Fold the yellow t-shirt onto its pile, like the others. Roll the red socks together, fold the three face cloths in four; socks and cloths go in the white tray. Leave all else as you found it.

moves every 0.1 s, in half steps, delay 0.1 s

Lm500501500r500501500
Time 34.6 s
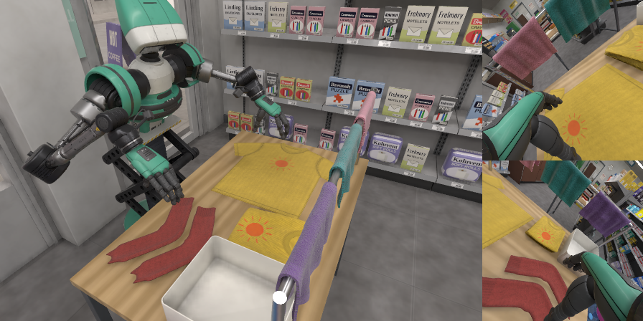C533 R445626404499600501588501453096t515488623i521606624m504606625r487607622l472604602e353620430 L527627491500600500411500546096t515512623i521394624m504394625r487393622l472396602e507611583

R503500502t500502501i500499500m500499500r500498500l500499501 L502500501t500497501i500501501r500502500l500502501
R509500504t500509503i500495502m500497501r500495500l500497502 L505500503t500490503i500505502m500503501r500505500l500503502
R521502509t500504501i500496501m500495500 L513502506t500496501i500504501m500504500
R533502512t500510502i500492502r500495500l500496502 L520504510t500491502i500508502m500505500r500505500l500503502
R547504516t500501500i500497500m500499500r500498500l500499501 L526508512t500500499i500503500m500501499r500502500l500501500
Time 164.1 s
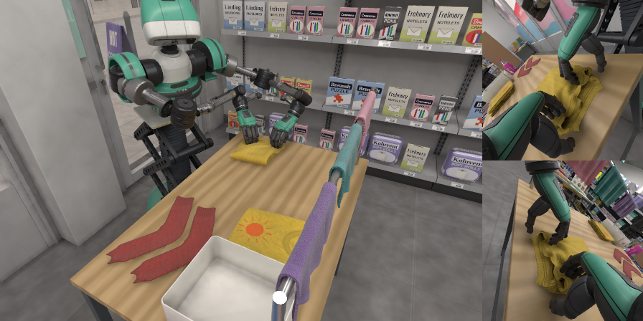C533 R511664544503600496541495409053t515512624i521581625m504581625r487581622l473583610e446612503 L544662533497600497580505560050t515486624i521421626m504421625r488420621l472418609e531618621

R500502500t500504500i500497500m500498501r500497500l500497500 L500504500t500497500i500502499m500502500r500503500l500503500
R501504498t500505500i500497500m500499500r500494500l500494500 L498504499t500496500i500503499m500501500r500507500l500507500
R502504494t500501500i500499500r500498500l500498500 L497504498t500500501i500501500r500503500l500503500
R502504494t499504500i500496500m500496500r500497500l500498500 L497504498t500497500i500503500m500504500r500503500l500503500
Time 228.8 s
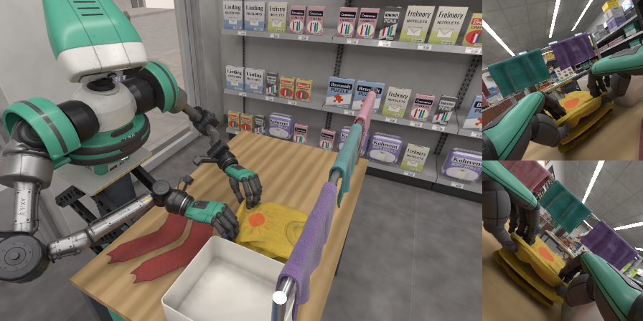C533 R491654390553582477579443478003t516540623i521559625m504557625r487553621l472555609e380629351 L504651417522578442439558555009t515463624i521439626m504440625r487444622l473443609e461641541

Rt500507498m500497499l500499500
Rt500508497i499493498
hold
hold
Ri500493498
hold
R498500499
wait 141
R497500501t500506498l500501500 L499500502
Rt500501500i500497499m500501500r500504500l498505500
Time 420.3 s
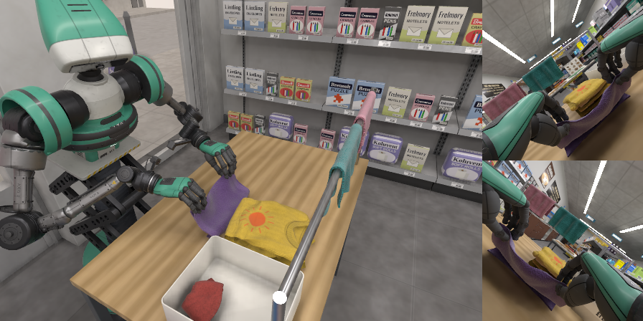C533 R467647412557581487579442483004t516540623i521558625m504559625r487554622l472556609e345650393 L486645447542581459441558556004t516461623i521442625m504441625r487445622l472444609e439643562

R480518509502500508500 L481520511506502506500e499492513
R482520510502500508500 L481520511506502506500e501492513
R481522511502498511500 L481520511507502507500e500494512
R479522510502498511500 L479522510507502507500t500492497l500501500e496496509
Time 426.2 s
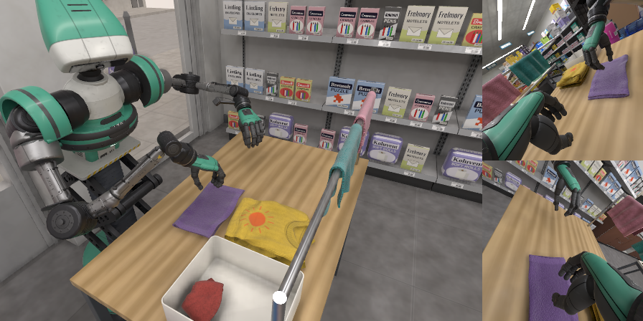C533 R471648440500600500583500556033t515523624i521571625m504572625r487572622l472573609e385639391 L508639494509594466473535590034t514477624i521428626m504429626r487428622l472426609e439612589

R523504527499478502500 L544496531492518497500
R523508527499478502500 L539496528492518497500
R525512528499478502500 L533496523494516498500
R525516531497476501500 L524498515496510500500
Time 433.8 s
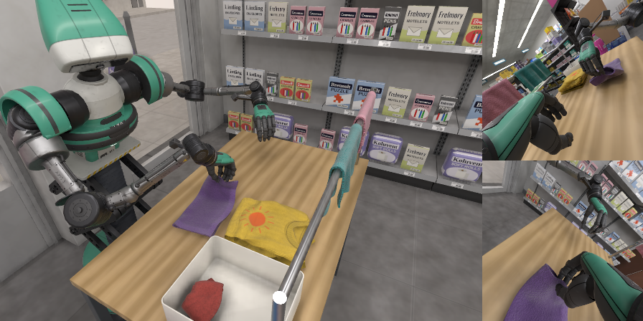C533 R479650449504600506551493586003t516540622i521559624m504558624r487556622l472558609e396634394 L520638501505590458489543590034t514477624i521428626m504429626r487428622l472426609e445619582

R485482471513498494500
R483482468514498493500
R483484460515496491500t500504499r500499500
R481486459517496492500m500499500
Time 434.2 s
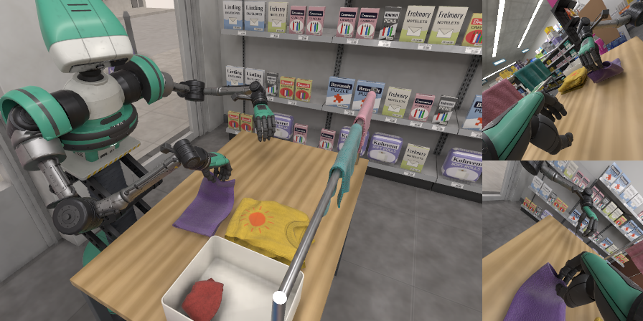C533 R476646443509598515549482585002t516541622i521559624m504558624r487556622l472558609e390635390 L520638501505590458489543590034t514477624i521428626m504429626r487428622l472426609e445619582

R481488459517496492500
R482490462514496493500
R486492470510498495500t500504499l500499500
R490494479508498495500m500499500
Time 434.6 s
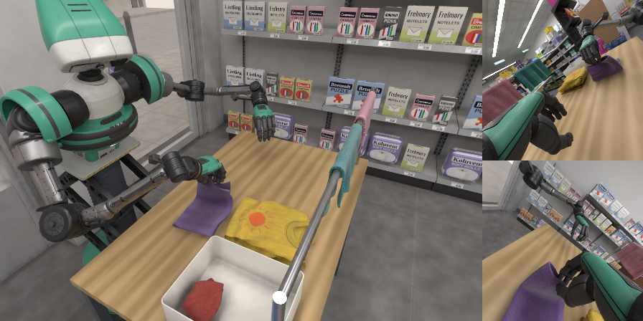C533 R473644436514595527545470584002t516541622i521559624m504558624r487555622l472558609e383638387 L520638501505590458489543590034t514477624i521428626m504429626r487428622l472426609e445619582

R495496490
Rt501505498i499496499r500499500
R500498500m500498499
hold
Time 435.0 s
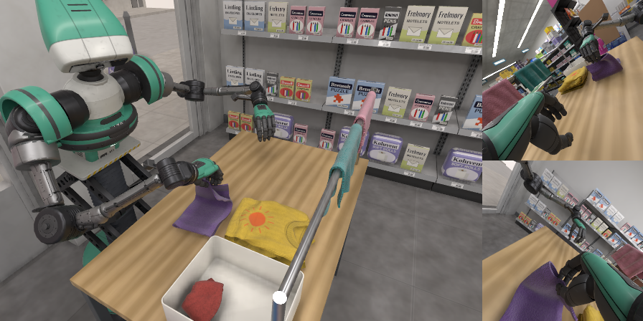C533 R472643433516594530544466583002t515541622i521559624m504558625r487555622l472557609e381638386 L520638501505590458489543590034t514477624i521428626m504429626r487428622l472426609e445619582

hold
Rm500499500
hold
hold
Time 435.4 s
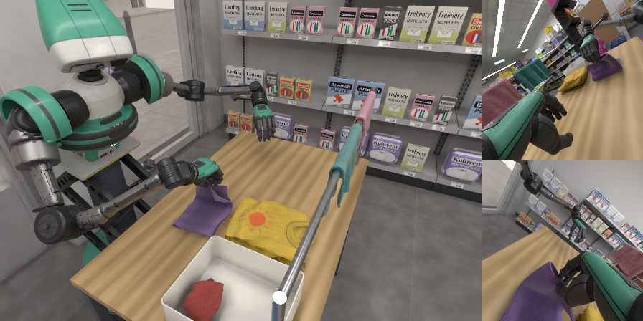C533 R472643433516594530544466583001t515541622i521558624m504557624r487554622l472557609e381638386 L520638501505590458489543590034t514477624i521428626m504429626r487428622l472426609e445619582

hold
Ri500495499
hold
Rl500499500
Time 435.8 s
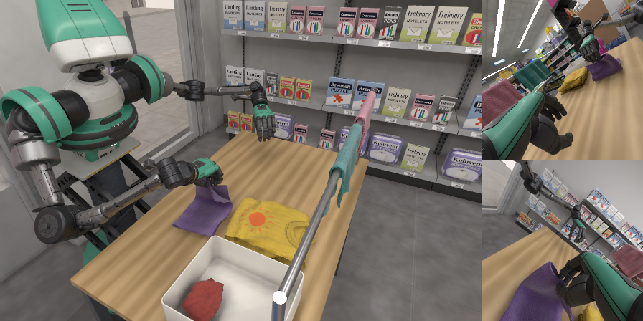C533 R472643433516594530544466583001t515541622i521558624m504557625r487554622l472557609e381638386 L520638501505590458489543590034t514477624i521428626m504429626r487428622l472426609e445619582

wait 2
Rm500498500
hold
Rr500499500
Rt501506498m500499499
hold
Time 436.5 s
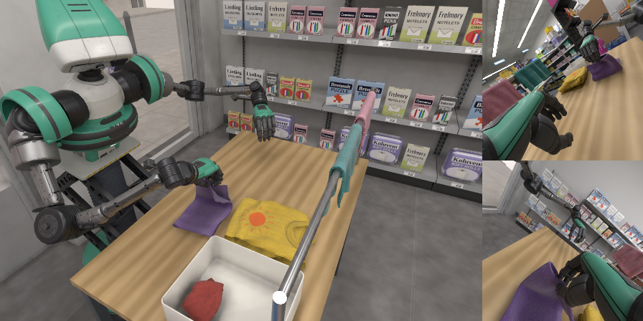C533 R472643433516594530544466583001t515541622i521558625m504556625r487554622l472556609e381638386 L520638501505590458489543590034t514477624i521428626m504429626r487428622l472426609e445619582

R498500499
R498500496503500499500
R495502492506500499500
R492504483508500495500
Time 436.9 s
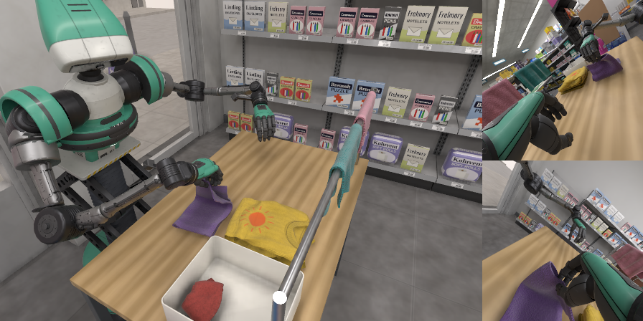C533 R471643433516594530544466583001t515541622i521558625m504556624r487553622l472556609e380638386 L520638501505590458489543590034t514477624i521428626m504429626r487428622l472426609e445619582

R487506475509500494500
R485506469512500493500
R484510466513498494500
R483510463513498494500
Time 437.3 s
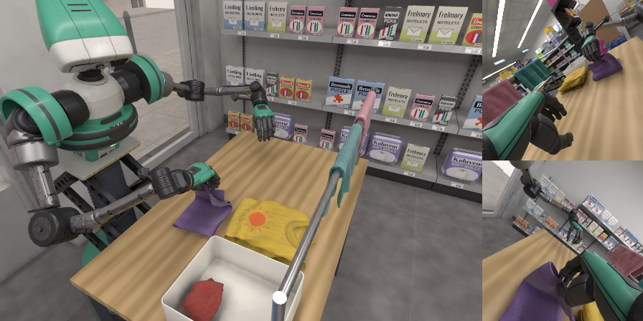C533 R469644428520591536543459581001t515541622i521558625m504556624r487553622l472556609e376640386 L520638501505590458489543590034t514477624i521428626m504429626r487428622l472426609e445619582

R483510463513498494500
R484512466512498493500
R485514469510498495500
R487516472508498495500
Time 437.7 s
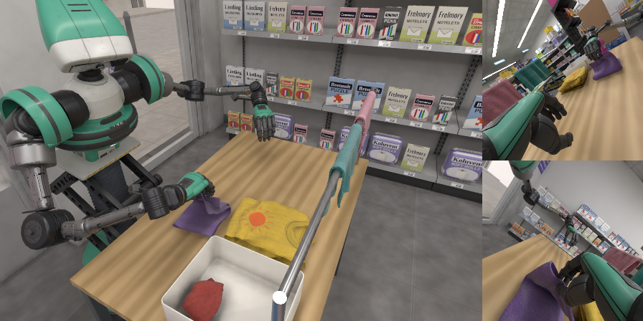C533 R466646422523586545539449577001t515541622i521558625m504556624r487553622l472556609e370642386 L520638501505590458489543590034t514477624i521428626m504429626r487428622l472426609e445619582

R488518474507498497500
R488524474
R487528472504500498500
R486532474504500498500
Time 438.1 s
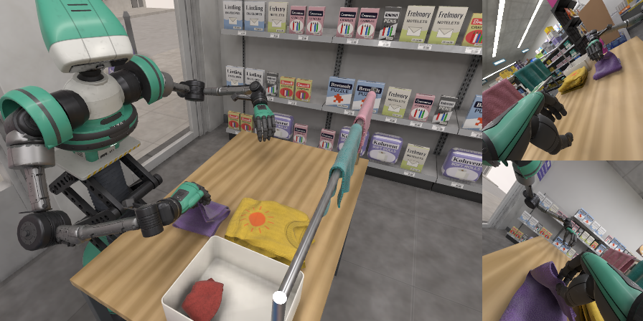C533 R464650416525583549537445575001t515541622i521558625m504556624r487553622l472556609e367643386 L520638501505590458489543590034t514477624i521428626m504429626r487428622l472426609e445619582

R487534475506498499500
R489532476
R491528480503498499500
R493520486
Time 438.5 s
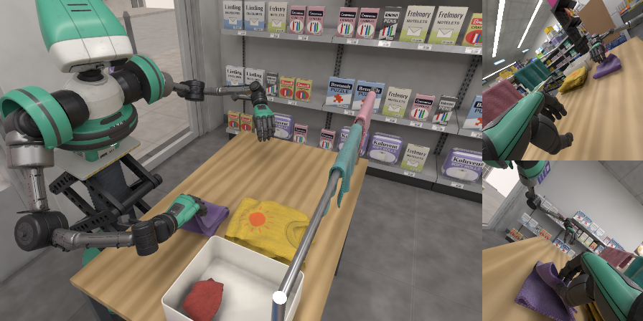C533 R461656411525581552536442573001t515542622i521558625m504556624r487553622l472556609e365645387 L520638501505590458489543590034t514477624i521428626m504429626r487428622l472426609e445619582

R495514492
R498506496
hold
hold
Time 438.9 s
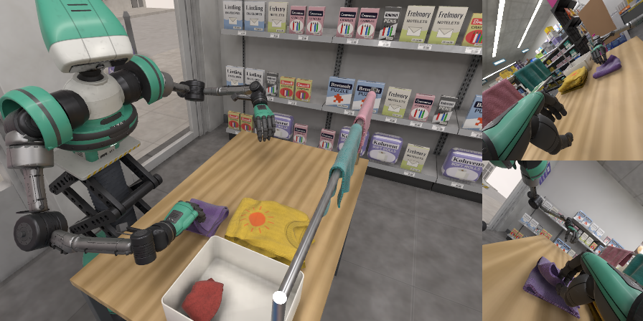C533 R460660409525581553536442573001t516542622i521558625m504556624r487553622l472556609e364645387 L520638501505590458489543590034t514477624i521428626m504429626r487428622l472426609e445619582

R500500500497500501500
R498500499494500501500
R499500497491500503500t500502500i500497499m500499500r500502500l500501500
R498500496486500507500t500496501i500501500m500503501r500506500l500505500
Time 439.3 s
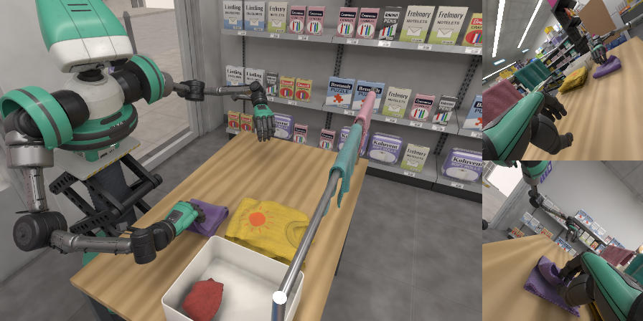C533 R460660409525583551536444574001t516542622i521558625m504556624r487553622l472556609e364645386 L520638501505590458489543590034t514477624i521428626m504429626r487428622l472426609e445619582

R498500496482500510500t500490502i500504500m500506501r500508500l500507500
R498500496480500509500i500503501m500505501l500506500
R498502496480500509500t500490501i500506500m500507500r500508500l500508500
R498500496482502510500t500496500i500502500m500502500r500503500l500504500
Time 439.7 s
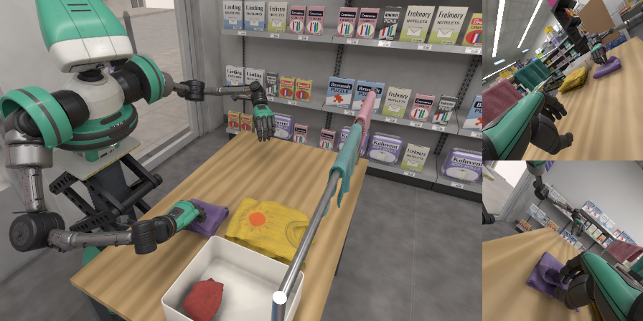C533 R459660408519590540539456581013t515533624i521561625m504561625r487561622l472563609e364642384 L520638501505590458489543590034t514477624i521428626m504429626r487428622l472426609e445619582

R498500496482502510500t500495500i500505500m500505500r500506500l500506500
R496502495483500508500t500498500i500502500m500502500r500502500l500502500
R497502493483500508500t500496500i500505500m500505500r500505500l500505500
R497502493482500510500t500498500i500502500m500502500r500502500l500502500
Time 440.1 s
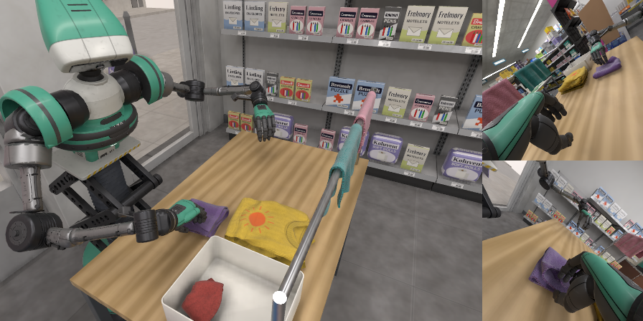C533 R459661406514595528542469585023t515528624i521566625m504566625r487567622l472568609e365640381 L520638501505590458489543590034t514477624i521428626m504429626r487428622l472426609e445619582

R497502493480500509500t500496500i500504500m500504500r500504500l500504500
R495502492483500508500m500502500r500502500
R496502495484500506500t500496500i500504500m500504500r500504500l500504500
R498500499486500507500i500502500m500502500r500502500l500502500
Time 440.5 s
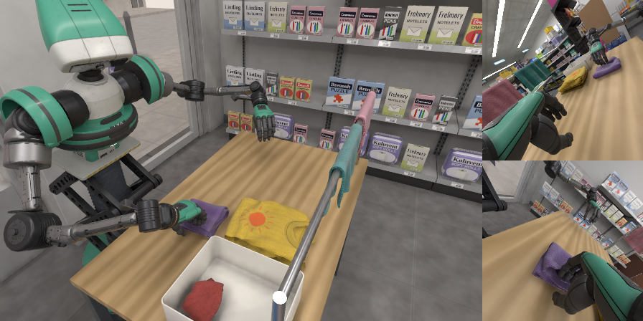C533 R458662404508598516543482588031t515524624i521570625m504570625r487570622l473573609e366638379 L520638501505590458489543590034t514477624i521428626m504429626r487428622l472426609e445619582

R501494503488500507500t500497500i500502500m500502500r500502500l500502500
R501486506490500505500i500502500m500502500r500502500l500502500
R503474509491500503500
R506466513493500503500t500498500
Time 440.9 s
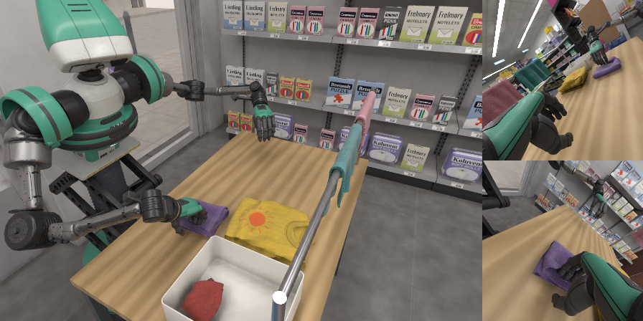C533 R458660404504600508544492590036t515521624i521573625m504573625r487573622l473575609e368636378 L520638501505590458489543590034t514477624i521428626m504429626r487428622l472426609e445619582

R506462516493500503500t500499500i500501500
R508464517493500503500t500499500i500501500m500501500r500501500l500501500
R510470518492500505500t500499500
R511480519492500505500
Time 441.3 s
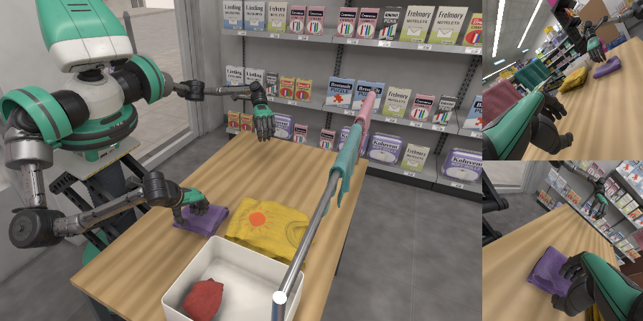C533 R459653407501600503544497590039t515520624i521574625m504574625r487574622l473576609e373633378 L520638501505590458489543590034t514477624i521428626m504429626r487428622l472426609e445619582

R511490524492500505500
R513496528493500503500
R518500535492500505500
R523502541491500503500
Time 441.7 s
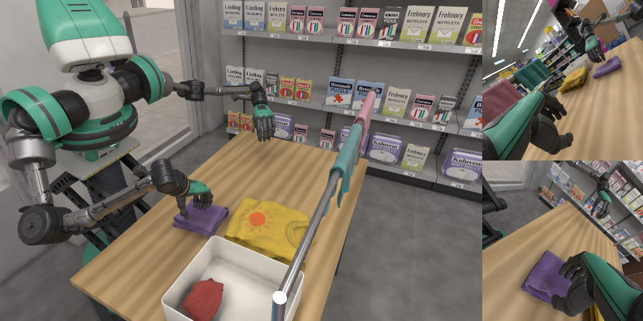C533 R462651412498600497544503590040t515519624i521574625m504574625r487575622l473577609e378632379 L520638501505590458489543590034t514477624i521428626m504429626r487428622l472426609e445619582

R525502547491500503500
R526502548491500503500
R525502547491500503500
R525504547491500503500
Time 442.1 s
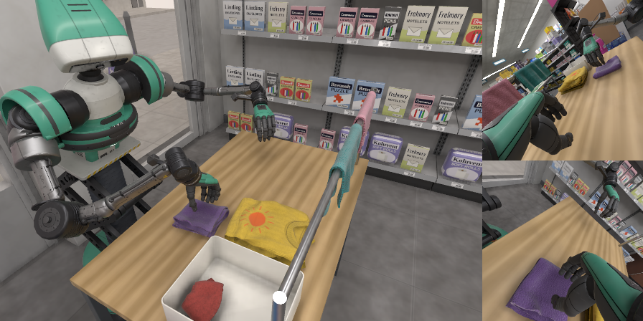C533 R467652421495599490544511589040t515519624i521574625m504574625r487575622l473577609e386631382 L520638501505590458489543590034t514477624i521428626m504429626r487428622l472426609e445619582

R522502543493500503500
R519502536493500503500
R514502526
R509502515497500501500
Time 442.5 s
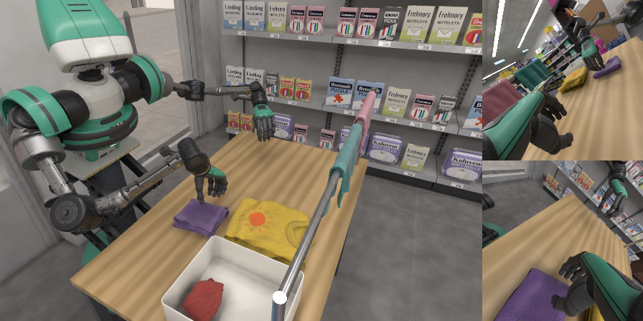C533 R471652429493599485543517589040t515519624i521574625m504574625r487575622l473577609e393630387 L520638501505590458489543590034t514477624i521428626m504429626r487428622l472426609e445619582

R505500508
hold
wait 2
R498502499
R498506499500502500500
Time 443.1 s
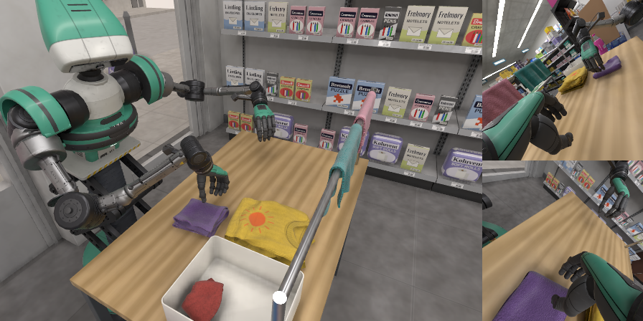C533 R472653430492598484543517589040t515519624i521574625m504574625r487575622l473577609e395629389 L520638501505590458489543590034t514477624i521428626m504429626r487428622l472426609e445619582

R499512502500504500500
R499518502500506500500
R499524502501506498500
R500526500503506499500
